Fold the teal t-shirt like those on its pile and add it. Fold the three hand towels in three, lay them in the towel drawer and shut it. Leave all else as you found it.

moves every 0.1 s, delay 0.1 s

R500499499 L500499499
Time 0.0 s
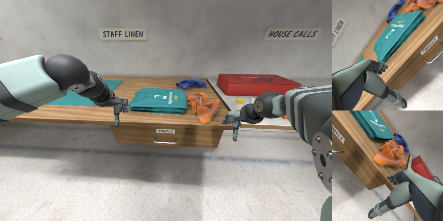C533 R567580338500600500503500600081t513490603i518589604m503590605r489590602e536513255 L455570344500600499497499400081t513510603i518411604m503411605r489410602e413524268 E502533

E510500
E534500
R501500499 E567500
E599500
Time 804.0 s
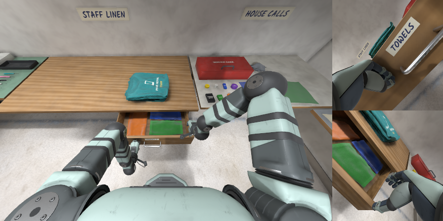C555 R538665328500600500498500600061t512502605i518576606m504576605r489576602e568554307 L450704319499584554501554416000t513466604i518458605m503463604r490458602e447611299 E500555

L499501522502500499500i499503499
L499501521502501499500
L498502521502501500500
L498501521
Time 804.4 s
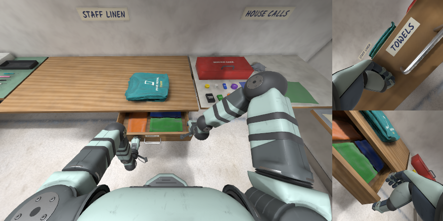C555 R538665328500600500498500600061t512502605i518576606m504576605r489576602e568554307 L450705326499581558501558419000t512466604i518458605m503463604r490458602e446611299 E500555

L499501521t501496499
L499500522
L499500521499500499500
L499500521
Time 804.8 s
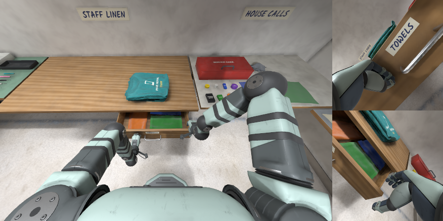C555 R538665328500600500498500600061t512502605i518576606m504576605r489576602e568554307 L450705332498580559501559420000t512466604i518458605m503463604r490458602e446611299 E500555

L498500521
L498500521
L499500521
L499500521
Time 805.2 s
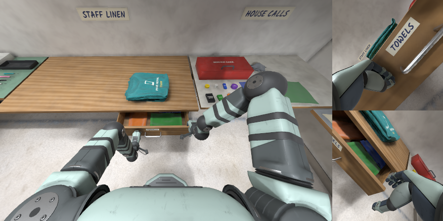C555 R538665328500600500498500600061t512502605i518576606m504576605r489576602e568554307 L450705338498580559501559420000t513466604i518458605m503463604r490458602e445610299 E500555

L499500521i500502499m500496501
L499500521
L499500520
L499500520
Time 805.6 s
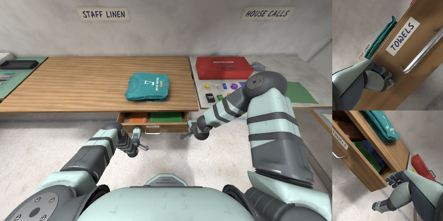C555 R538665328500600500498500600061t512502605i518576606m504576605r489576602e568554307 L450705345498580559501559420000t513466604i518458605m503463603r490458602e445610300 E500555

L499499521
L500499521
L500499520
L500499518
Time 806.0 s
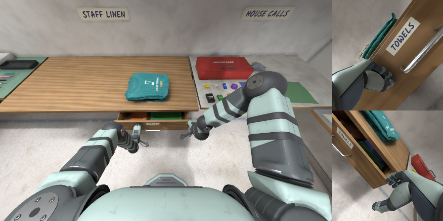C555 R538665328500600500498500600061t512502605i518576606m504576605r489576602e568554307 L450705352499580559501559420000t513466604i518458605m503463603r490458602e444610299 E500555

L500499515
L500499513
L500499513
L500499514
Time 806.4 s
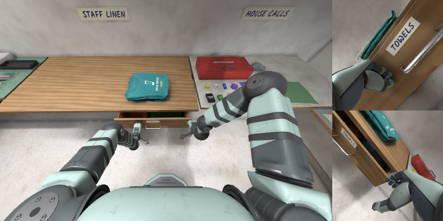C555 R538665328500600500498500600061t512502605i518576606m504576605r489576602e568554307 L450705355499580559502559420000t513466604i518458605m504463603r490458602e444611299 E500555

L500499513
L500499510
hold
L500499506
